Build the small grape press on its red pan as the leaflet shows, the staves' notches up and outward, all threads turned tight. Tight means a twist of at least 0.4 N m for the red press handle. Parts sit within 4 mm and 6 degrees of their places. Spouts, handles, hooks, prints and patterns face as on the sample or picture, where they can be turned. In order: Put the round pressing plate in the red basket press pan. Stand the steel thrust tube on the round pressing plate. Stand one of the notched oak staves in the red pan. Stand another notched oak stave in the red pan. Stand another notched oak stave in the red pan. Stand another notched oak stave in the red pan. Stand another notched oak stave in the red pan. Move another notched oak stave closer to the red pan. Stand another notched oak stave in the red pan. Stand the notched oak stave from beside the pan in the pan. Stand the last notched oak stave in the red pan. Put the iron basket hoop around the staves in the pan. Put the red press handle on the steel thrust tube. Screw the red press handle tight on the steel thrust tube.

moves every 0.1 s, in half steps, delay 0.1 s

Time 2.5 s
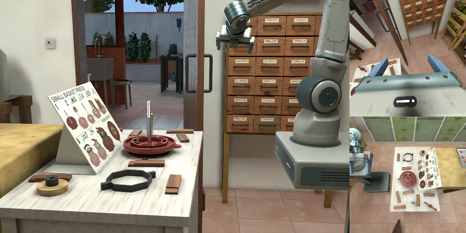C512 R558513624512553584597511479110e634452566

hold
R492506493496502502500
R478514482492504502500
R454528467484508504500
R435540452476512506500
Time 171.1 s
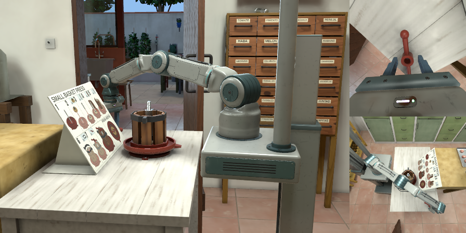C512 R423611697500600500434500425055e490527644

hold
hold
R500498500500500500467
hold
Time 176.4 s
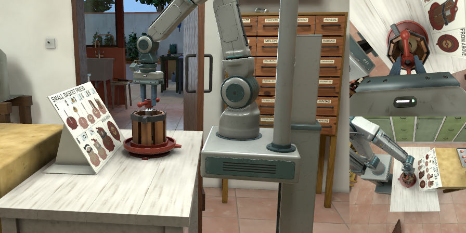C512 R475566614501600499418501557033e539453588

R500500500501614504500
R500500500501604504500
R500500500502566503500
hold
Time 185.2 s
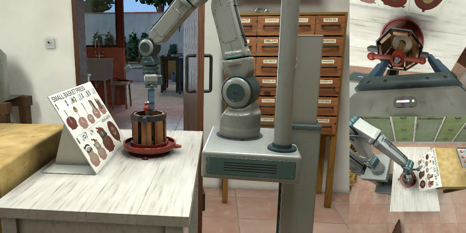C512 R476569620502600499491501600110e536454591

R490500499
R503496498
R513482498
R516460499
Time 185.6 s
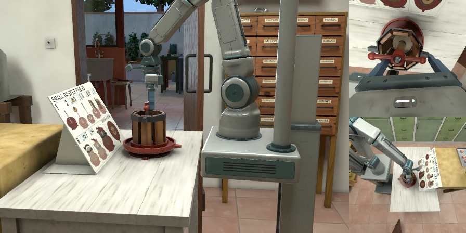C512 R477568620500600500492500600110e538453590

R519436500
R515418497
R517410494
R521412491
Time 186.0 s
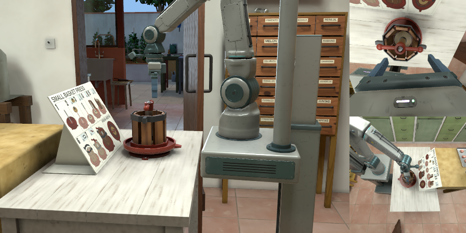C512 R480554619499600500495500600110e547451585

R519430492
R513454494
R505478497
hold
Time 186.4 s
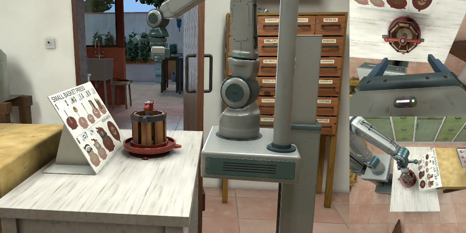C512 R483542618499600500495500600110e557451580

hold
R500500500
hold
hold
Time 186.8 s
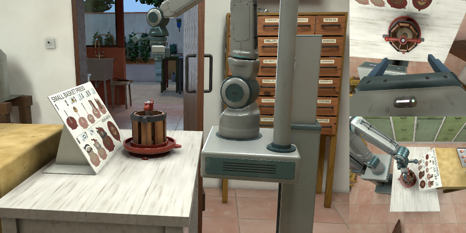C512 R483541618499600500495500600110e557451579

hold
hold
hold
hold
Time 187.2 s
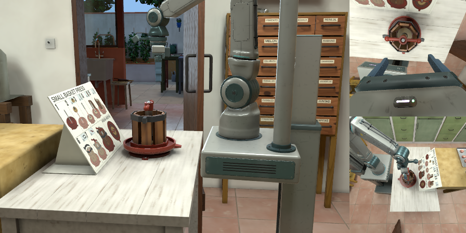C512 R483541618499600500495500600110e557451579

done
